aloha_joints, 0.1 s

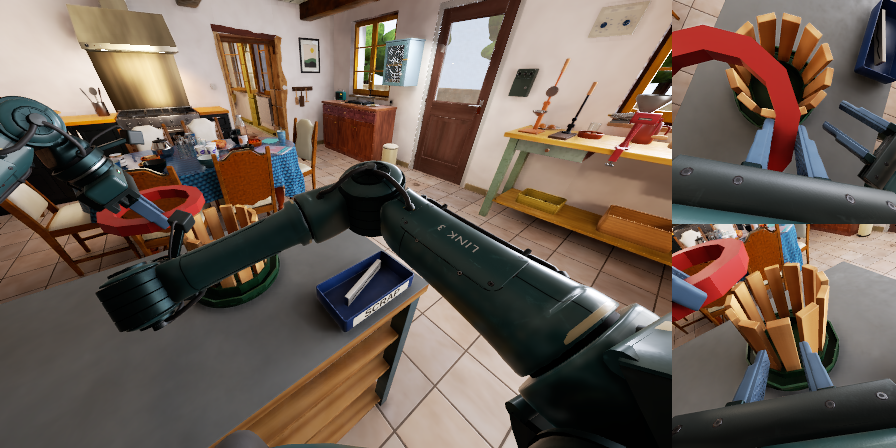R joints 96 -7 -103 90 -141 94 108, 526 96 174, 86 -11 -50, -13 -99 -1, 38. L joints 81 29 -49 68 -98 99 -33, 600 169 244, 16 -40 -90, -92 -38 0, 26. Torso joints 404. Base. Camera 113 -30 491, 78 -29 -56, -35 -94 0
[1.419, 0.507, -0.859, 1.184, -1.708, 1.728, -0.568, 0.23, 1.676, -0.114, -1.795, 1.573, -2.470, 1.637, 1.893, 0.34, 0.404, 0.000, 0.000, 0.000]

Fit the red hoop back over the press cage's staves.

[1.438, 0.444, -0.875, 1.225, -1.723, 1.720, -0.472, 0.00, 1.710, -0.097, -1.791, 1.662, -2.435, 1.689, 1.934, 0.59, 0.404, 0.000, 0.000, 0.000]
